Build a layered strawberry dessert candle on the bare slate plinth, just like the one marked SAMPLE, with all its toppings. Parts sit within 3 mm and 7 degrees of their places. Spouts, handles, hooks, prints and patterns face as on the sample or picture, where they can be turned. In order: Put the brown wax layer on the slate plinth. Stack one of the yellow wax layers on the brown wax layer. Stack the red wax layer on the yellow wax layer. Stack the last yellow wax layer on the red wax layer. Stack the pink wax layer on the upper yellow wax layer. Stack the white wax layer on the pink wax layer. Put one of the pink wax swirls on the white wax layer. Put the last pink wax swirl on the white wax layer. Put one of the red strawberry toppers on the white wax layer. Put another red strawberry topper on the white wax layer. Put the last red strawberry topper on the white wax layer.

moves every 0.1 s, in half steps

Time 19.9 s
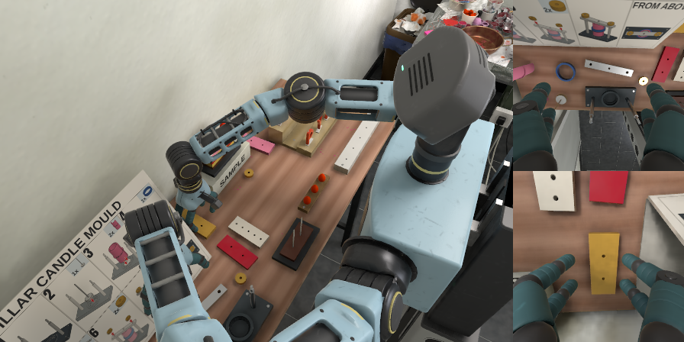C551 R453732403500600500442500418056t519464631i519536631m481536631r481464631e523658430 L454692336500600500552500585112t519566631i519434631m481434631r481566631e491622271

hold
hold
hold
R502504500
R502512500
R502526498
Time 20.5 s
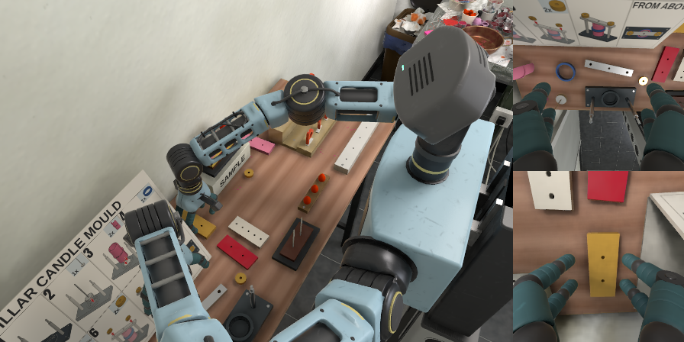C551 R453734403500600500442499418056t519464631i519536631m481536631r481464631e523659430 L454692336500600500552500585112t519566631i519434631m481434631r481566631e491622271

R504532497
R504532499
R504524501
R502514502
hold
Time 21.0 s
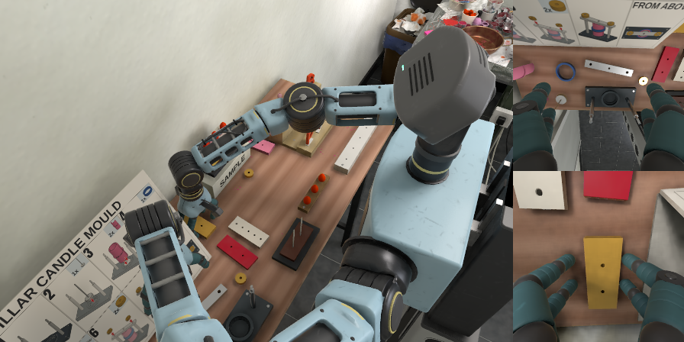C551 R453740403500600500442500418056t519464631i519536631m481536631r481464631e523663428 L454692336500600500552500585112t519566631i519434631m481434631r481566631e491622271

R502506502500500500500
hold
hold
hold
Rt500512500i500488500m500488500r500512500
R504504501t500504500i500494500m500494500r500506500
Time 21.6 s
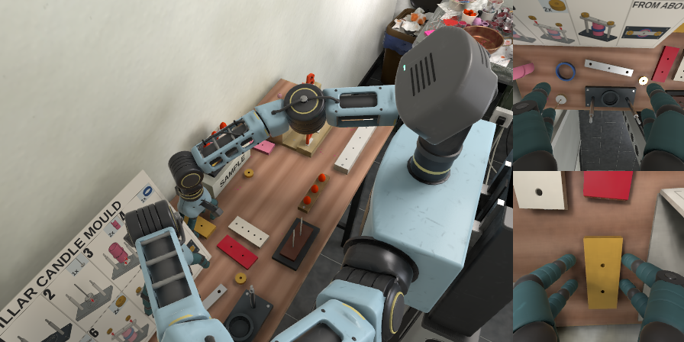C551 R453740403500600500442500418054t519465631i519536631m481535631r481464631e522663427 L454692336500600500552500585112t519566631i519434631m481434631r481566631e490622271

Rt500508499i500487498m500487498r500513498
Rt500511498i500481496m500481496r500519496
Rt500511498i500482496m500482496
R502502500t500511498i500486497m500485497r500516497
Rr500516496
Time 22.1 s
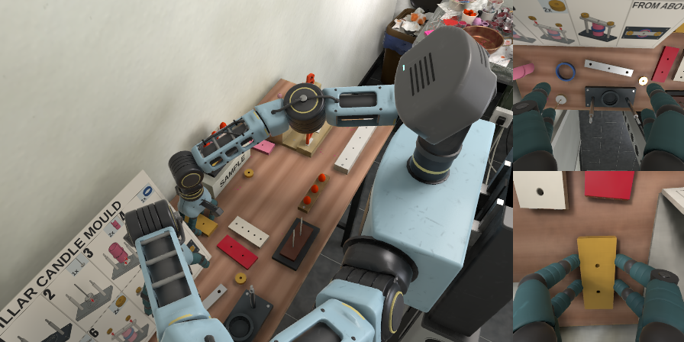C551 R453740403500600500442500418037t519473630i519526630m481526630r481473630e523663427 L454692337500600500552500585112t519566631i519434631m481434631r481566631e490622271

R502500500
R502498500
R504494499
R506484499500496500500
R514474500500490500500
R524464500500482500500
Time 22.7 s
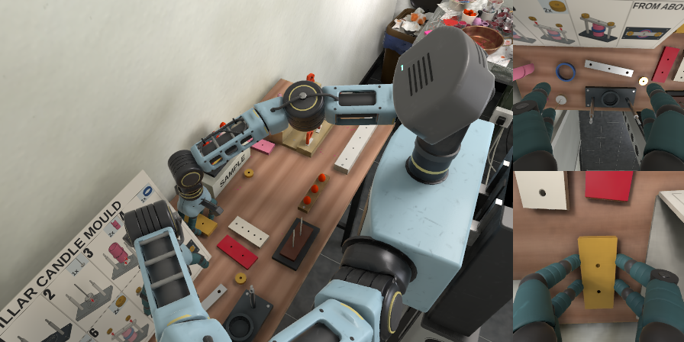C551 R453738403500600500444500417037t519473630i519526630m481527631r481473630e523662429 L454693336500600500552500585112t519566631i519434631m481434631r481566631e491622271

R538456499500474500500
R553454499500466500500e514450558 Le498498502
R567454499500458500500i500485496m500484495e521444563
R577456499500454498500
R583456496500452498500
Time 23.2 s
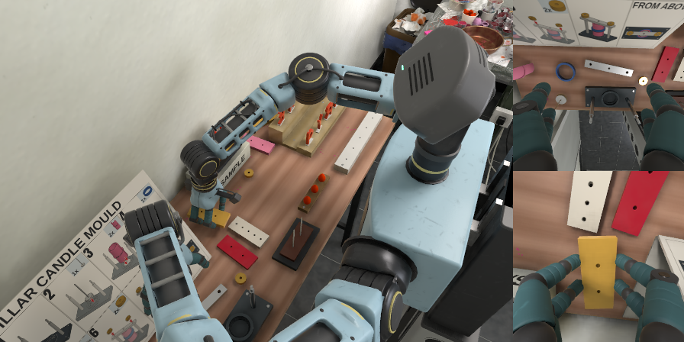C551 R462730402499600500463500407037t519473630i519526630m481526631r481473630e526651441 L454692337500600500552500585112t519566631i519434631m481434631r481566631e491622271

R584456494500452498500
R583458490500450498500
R583458486500450498500e527464538
R580458482500450498500e526462530
R579458478500450498500
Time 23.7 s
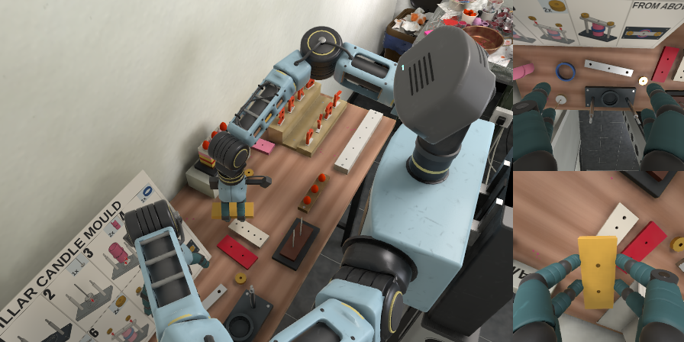C551 R480721400499600500501500400037t519473630i519526630m481526631r481473630e533643452 L454692337500600500552500585112t519566631i519434631m481434631r481566631e491622271

R581460476500450498500
R581460474500450498500
R581460476500450498500
R579458474500450498500
R579458476500450498500e518474511
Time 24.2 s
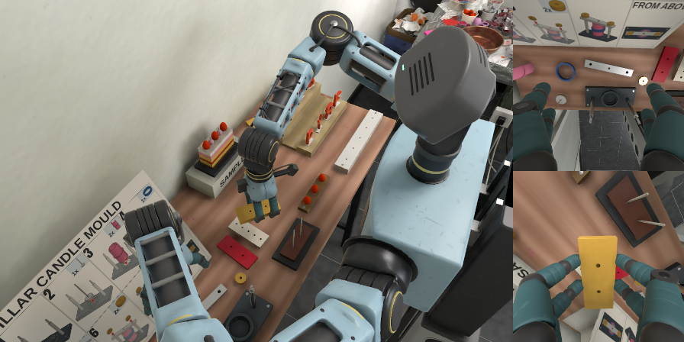C551 R496712394499600500536500407037t519473630i519526630m481526631r481473630e537637456 L454692336500600500552500585112t519566631i519434631m481434631r481566631e491622271

R579458476502450498500
R581460474500450498500
R577466475500450498500
R569474478500450498500
R558492482500452500500
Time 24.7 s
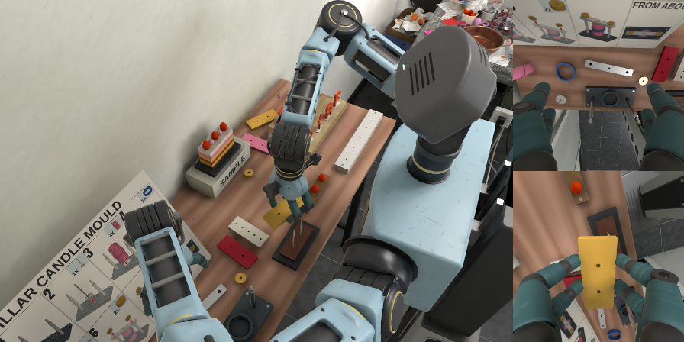C551 R512705389500600500567500425037t519473630i519526630m481526631r481473630e541633458 L454692336500600500552500585112t519566631i519434631m481434631r481566631e491622271

R546510486500456500500
R533528490500462500500
R519538495500470498500e491512497
R510536498500480498500e491514495
R504528501500488498500
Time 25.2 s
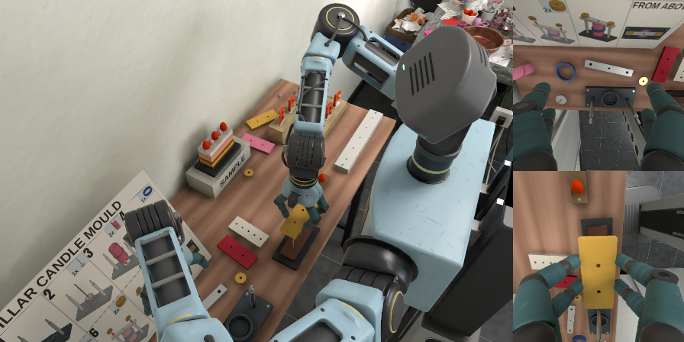C551 R518709387500600500583500444037t519473630i519526630m481526631r481473630e539635458 L454692336500600500552500585112t519566631i519434631m481434631r481566631e490622271

R502516502
hold
hold
hold
R502502500
R502504500500502502500
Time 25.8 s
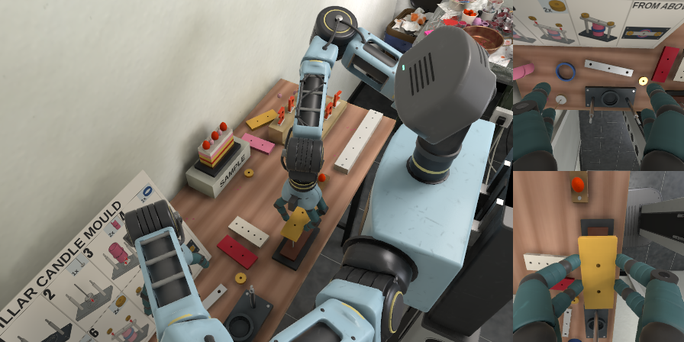C551 R518712387501600500585499447037t519473630i519526630m481526631r481473630e539636458 L454692336500600500552500585112t519566631i519434631m481434631r481566631e491622271

R502510500
R502516502
R502526502
R502534502
R502548500
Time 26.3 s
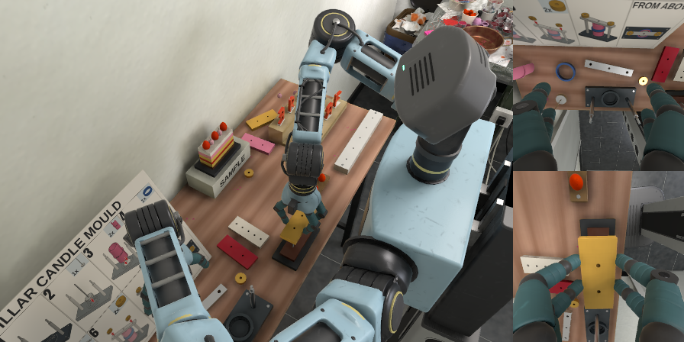C551 R518716387500600500585500447037t519473630i519526630m481526631r481473630e538638457 L454692336500600500552500585112t519566631i519434631m481434631r481566631e491622271

R502560500
R502570500
R502572502e484532489
R504564501
R504550501
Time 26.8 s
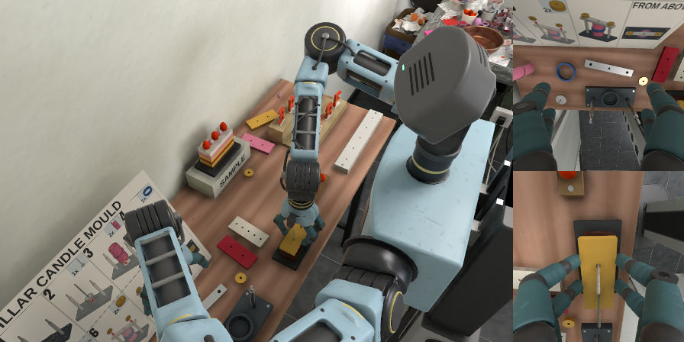C551 R518730387500600500585500447037t519473630i519526630m481526631r481473630e534644455 L454692336500600500552500585112t519566631i519434631m481434631r481566631e491622271

R504532499
R502518502
R502508502
hold
hold
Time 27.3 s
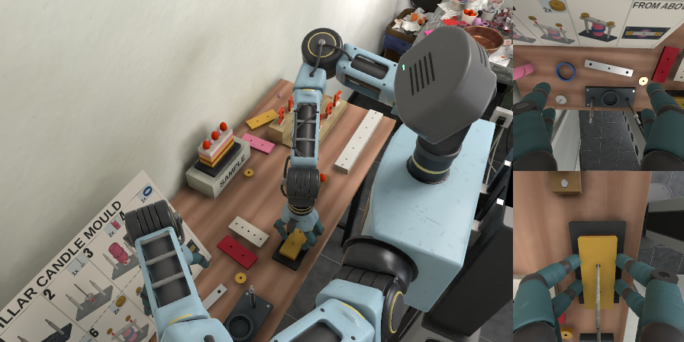C551 R518735387500600500585500447038t519472630i519527630m481527631r481473630e534647454 L454692336500600500552500585112t519566631i519434631m481434631r481566631e491622271

Rt500507499i500489497m500488497r500512497
Rt500502499i500496499m500496499r500504499
Rt500499500i500501500m500501500r500499500
Rt500497500i500503500m500503500r500497500
Rt500495500i500505500m500505500r500495500
Rt500482500i500519500m500518500r500482500
Rt500472500i500529500m500529500r500472500
Rt500468500i500534500m500534500r500467500
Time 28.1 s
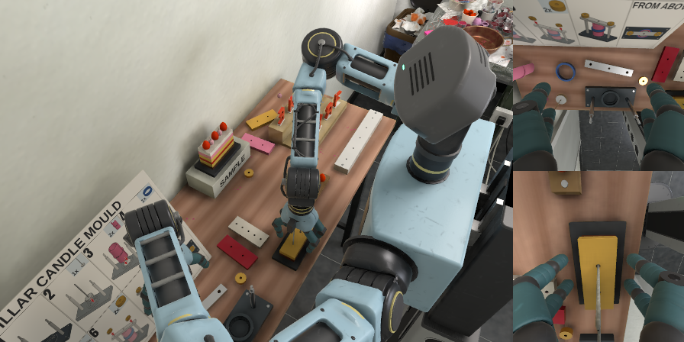C551 R518735387500600500585500447081t519450631i519547631m481547632r481453631e534647454 L454692337500600500552500585112t519566631i519434631m481434631r481566631e490622271

Rt500478500i500524500
Rr500486500
Rm500505500
Rm500501500r500498500
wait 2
R502498500
R502496500
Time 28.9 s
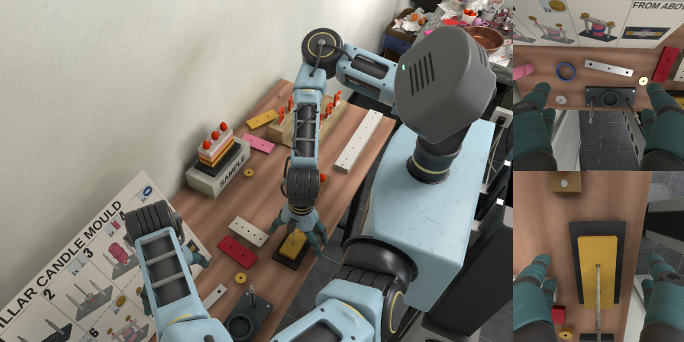C551 R518735387500600500585500447112t519434631i519566631m481566631r481434631e534647454 L454692336500600500552500585112t519566631i519434631m481434631r481566631e491622271

R502490500
R502482500
R500474498
R490468488500502500500
R478466477500504500500
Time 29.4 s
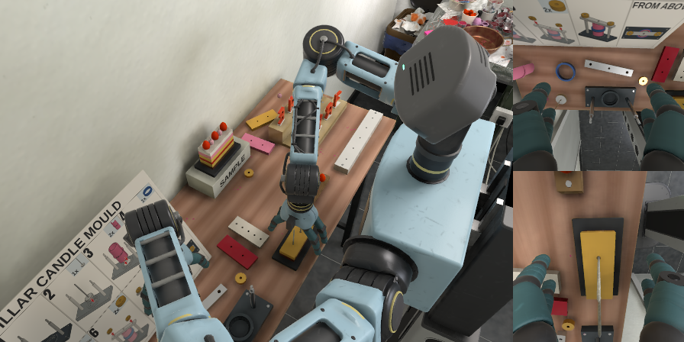C551 R517730386500600500584500446112t519434631i519566631m481566631r481434631e534645454 L454692337500600500552500585112t519566631i519434631m481434631r481566631e491622271

R458468467500506500500
R436472460500508500500
R413482464500510500500
R396492473500510500500e474510454
R385500490498510502500
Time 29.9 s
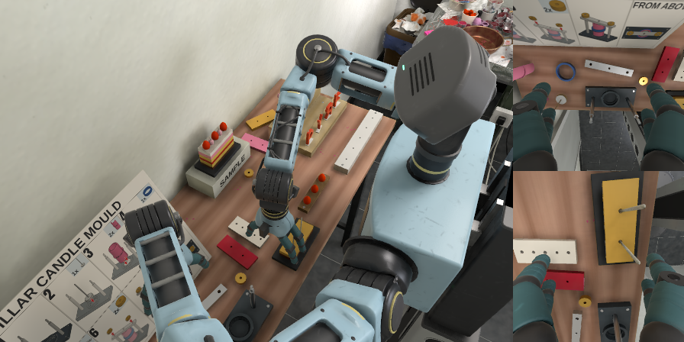C551 R501726379501600500581499441112t519434631i519566631m481566631r481434631e529646446 L454692336500600500552500585112t519566631i519434631m481434631r481566631e491622271

R381504502498510502500
R392514511498510502500
R409524512500508502500
R437534509500506502500
R459536507501506504500
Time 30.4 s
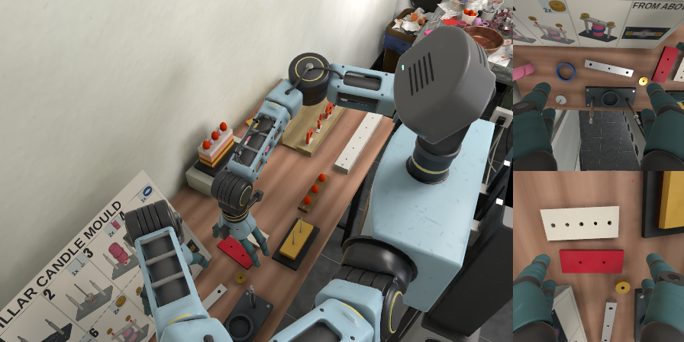C551 R481730380502600500577499436112t519434631i519566631m481566631r481434631e525652439 L454692336500600500552500585112t519566631i519434631m481434631r481566631e491622271

R481532505
R492522503
R500512502
hold
hold
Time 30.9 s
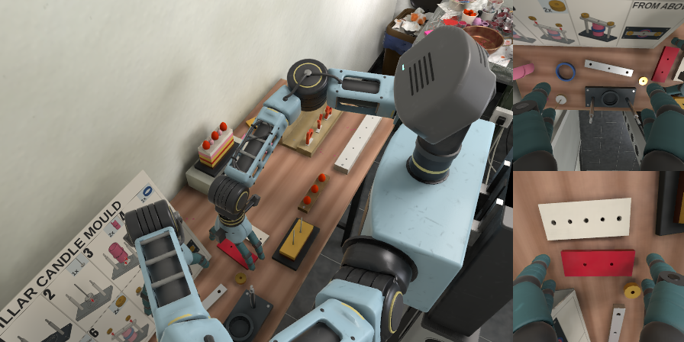C551 R479734381500600500576500435112t519434631i519566631m481566631r481434631e525655437 L454692336500600500552500585112t519566631i519434631m481434631r481566631e491622271

hold
R502506502
R502514502e499502494
R502524500
R502532500
R502530500
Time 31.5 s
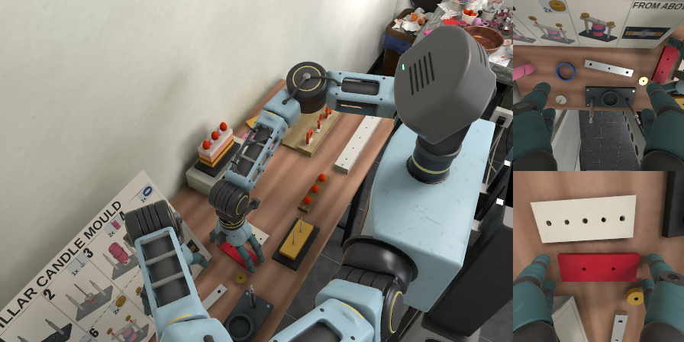C551 R479738381500600500576500435112t519434631i519566631m481566631r481434631e524656436 L454692336500600500552500585112t519566631i519434631m481434631r481566631e490622271

R504524501
R502512502
hold
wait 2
Rt500506500i500495500m500495500r500505500
hold
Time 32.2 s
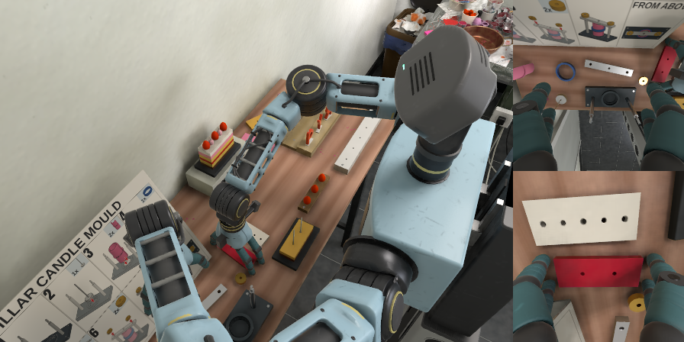C551 R479740381500600500576500435112t519434631i519566631m481566631r481434631e524658436 L454692336500600500552500585112t519566631i519434631m481434631r481566631e490622271

Rm500494500r500506500
Rt500506500i500495500m500494500r500506500
Ri500494500m500494500r500506500
Ri500494500r500505500
Rt500504501i500495502m500494502r500505502
Rt500509502i500488503m500487503r500512503
Rt500513503i500481504m500480504r500519504
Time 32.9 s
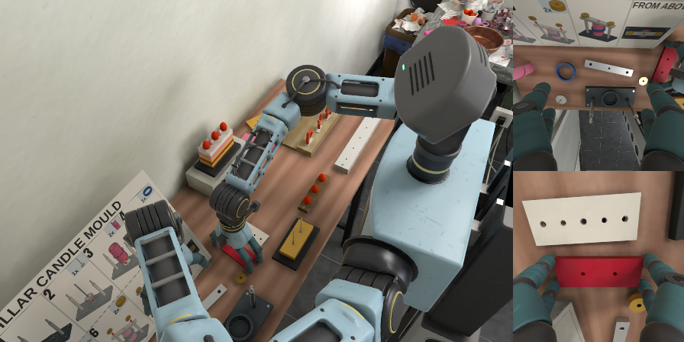C551 R479740381500600500576500435103t519441631i519560631m481560631r481441631e524658436 L454692336500600500552500585112t519566631i519434631m481434631r481566631e490622271

Rt500513502m500479503r500520503
Rt500513502i500481503
Rm500480503
hold
R502500502
R502494502
R502482502
R504466501
R506446501500504500500
R513432502500508500500
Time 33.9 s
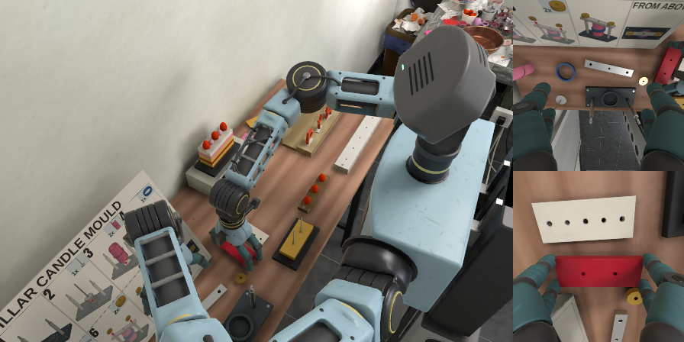C551 R479736381500600500576500435101t519442631i519559631m481559631r481442631e524655437 L454692337500600500552500585112t519566631i519434631m481434631r481566631e490622271

R521426503500516500500e510458521
R531428505500524500500e512452522
R539438505500534500500e514454524
R548448506500540498500e517460528
R552456507500546498500e517466528
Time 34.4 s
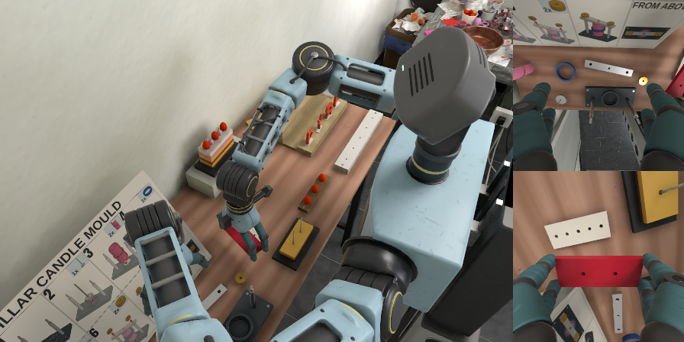C551 R485722381499600500563500422101t519442631i519559631m481559631r481442631e527646442 L454692336500600500552500585112t519566631i519434631m481434631r481566631e491622271

R556462509500548498500e519468529
R558464508500548498500e519468525
R558464508500548498500
R558464508500548498500
R556464509500548500500
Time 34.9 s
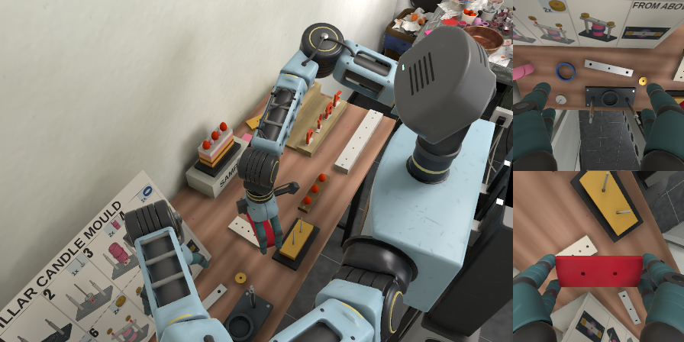C551 R496714383500600500533500405101t519442631i519559631m481559631r481442631e531639448 L454692336500600500552500585112t519566631i519434631m481434631r481566631e491622271

R556464509500548500500
R556466509500548498500
R558464508500550498500
R556466509500550498500e525466516
R556468507500548500500
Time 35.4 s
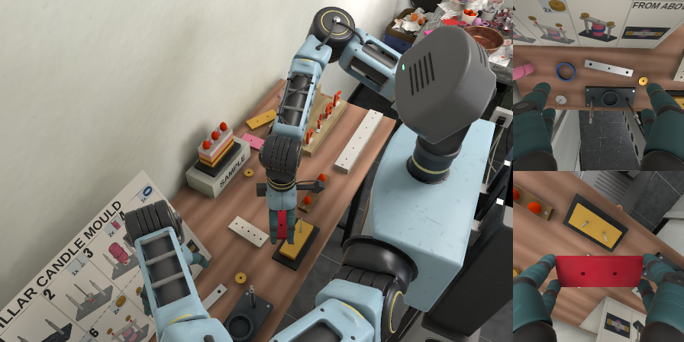C551 R507707384499600500497500400101t519442631i519559631m481559631r481442631e537632453 L454692336500600500552500585112t519566631i519434631m481434631r481566631e491622271

R552472507500548500500
R546484506500548498500
R538498506500548498500
R527518503500544498500
R516532501500540500500
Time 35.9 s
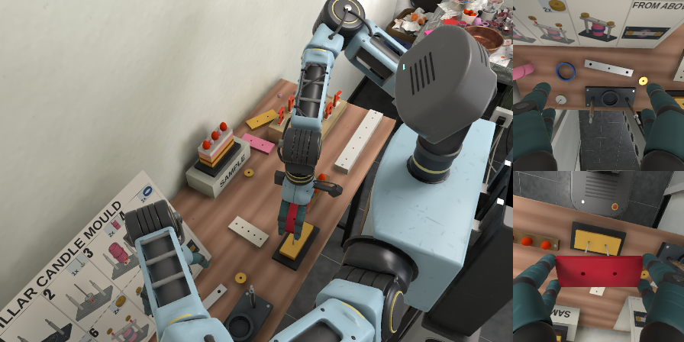C551 R516704386500600500466500406101t519442631i519559631m481559631r481442631e540628455 L454692336500600500552500585112t519566631i519434631m481434631r481566631e490622271

R510540500500532500500
R506538501500524500500e490508490
R504530501500516500500e493504493
R502518502
R502510502r500517502
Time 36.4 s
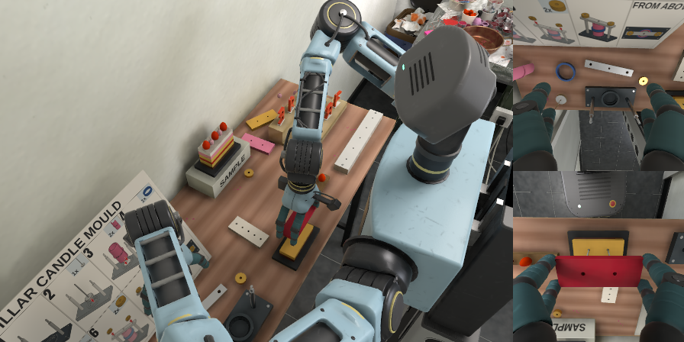C551 R517712386500600500448500415101t519442631i519559631m481559631r481442631e539629454 L454692336500600500552500585112t519566631i519434631m481434631r481566631e490622271

hold
hold
hold
R504500501500500498500
R504502501497498496500
R505508503
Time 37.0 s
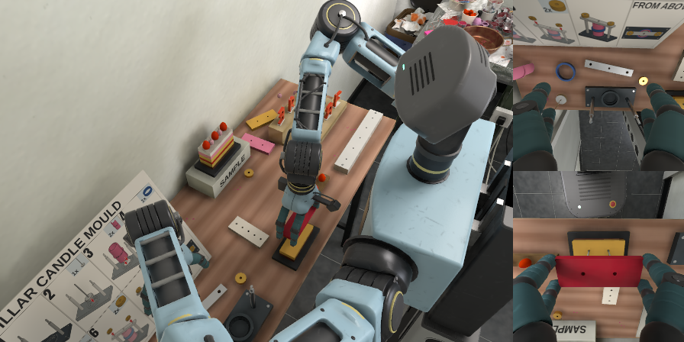C551 R517713386501600500448500415101t519442631i519559631m481559631r481442631e539629454 L454692336500600500552500585112t519566631i519434631m481434631r481566631e490622271

R505514503497498496500
R504526501
R504538501
R504556501
R504566501
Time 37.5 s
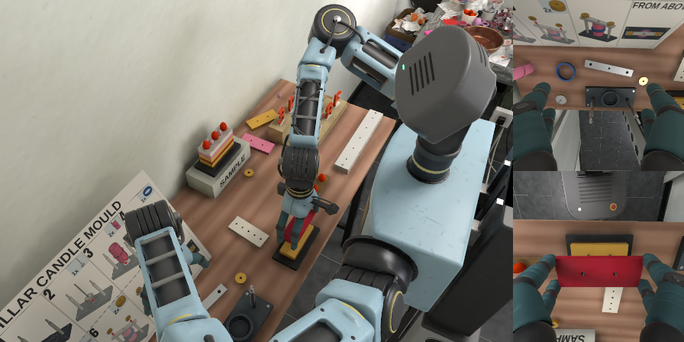C551 R517717386502600498448500414101t519443631i519560631m481559631r481442631e537633454 L454692336500600500552500585112t519566631i519434631m481434631r481566631e490622271

R504568501e479532483
R504562501e481528483
R504546501
R504530499
hold
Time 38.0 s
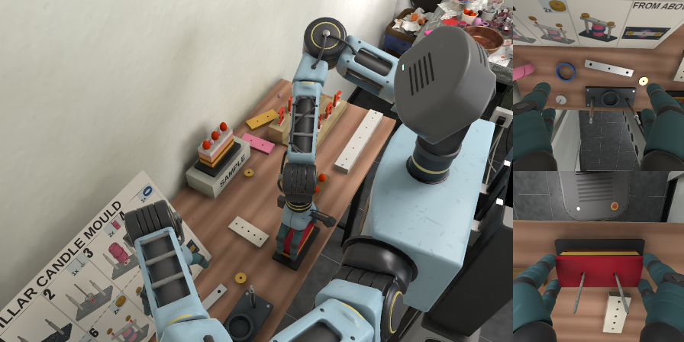C551 R518730386503600499448500414101t519443631i519560631m481559631r481442631e533638451 L454692336500600500552500585112t519566631i519434631m481434631r481566631e491622271

hold
hold
R502500502
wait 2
Rt500506501i500490502m500490502r500508501
Rt500499500i500499500m500499500r500499500
Rt500498500i500502500m500502500r500498500
Rt500496500i500504500m500504500r500496500
Rt500492500i500506500m500506500r500493500
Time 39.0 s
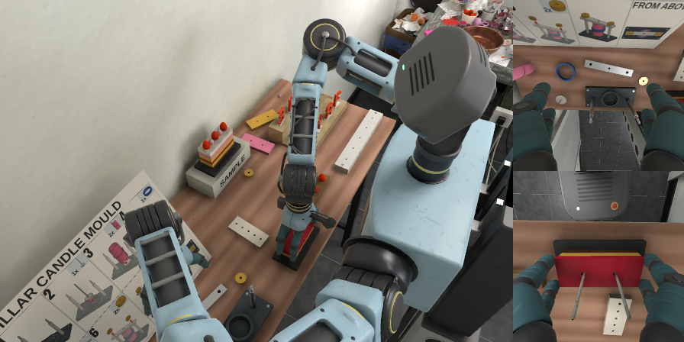C551 R517731386502600498448500414106t519440631i519562631m481562630r481440631e533639451 L454692336500600500552500585112t519566631i519434631m481434631r481566631e490622271

hold
Rt500496500i500502500r500496500
hold
Rm500500501
hold
R504496499
R504492499
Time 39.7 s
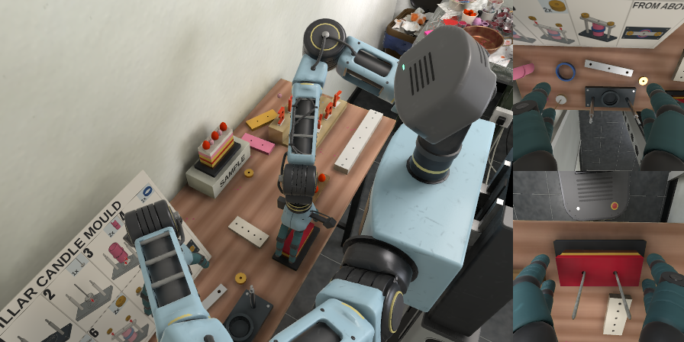C551 R518731386502600498448500414112t519433631i519566631m481567631r481433631e533639451 L454692336500600500552500585112t519566631i519434631m481434631r481566631e490622271

R502484500
R502472502
R501460506500504500500
R500452512500510500500
R496454521500518498500
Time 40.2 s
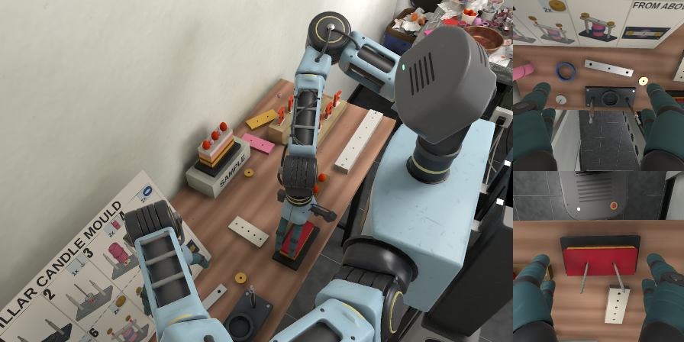C551 R517724387502600498446500416112t519433631i519566631m481567631r481433631e535636453 L454692336500600500552500585112t519566631i519434631m481434631r481566631e490622271

R491458532498526498500
R489470542497534496500
R487482551498542498500e537490538
R485494555498548498500e537494536
R484498558497550496500e537496536
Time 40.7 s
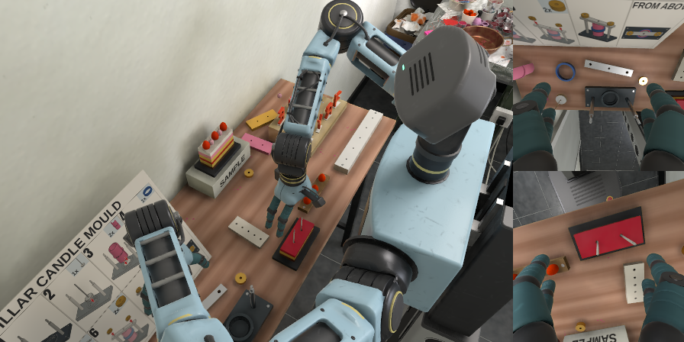C551 R514720396503600496425499434112t519433631i519566631m481567631r481433631e543633461 L454692337500600500552500585112t519566631i519434631m481434631r481566631e491622271

R484500558497550496500
R484500560497550496500
R484500560498550498500
R484500560496550499500
R484500560496550499500
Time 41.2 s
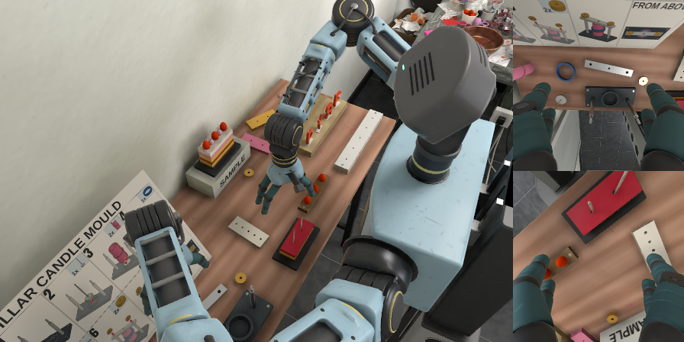C551 R510720408503600491406500466112t519433631i519566631m481567631r481433631e551634468 L454692337500600500552500585112t519566631i519434631m481434631r481566631e491622271

R486500559496550499500
R486500557498550500500e537500524
R486498557498548500500e534500521
R484498558498548500500e534500519
R484498560496550501500e534504519
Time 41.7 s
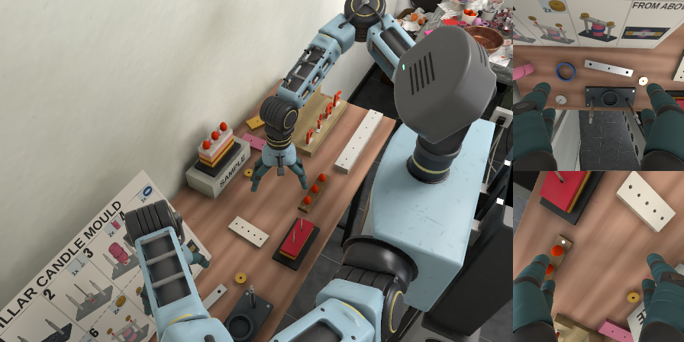C551 R507720421500599488400500501112t519433631i519566631m481567631r481433631e559635474 L454692337500600500552500585112t519566631i519434631m481434631r481566631e491622271

R484500560496550501500
R484500558496550501500
R484500558496550501500
R486500557496550503500
R486498557496550503500
